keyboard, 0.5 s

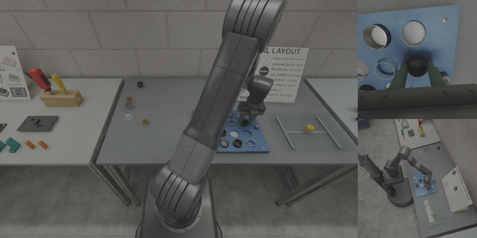R 335 635 536, 0 100 0, 100 0 0, 38. Base. Head 0 49. Camera 670, 0 75 66, 100 0 0

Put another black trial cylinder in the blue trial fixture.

> k1 z15
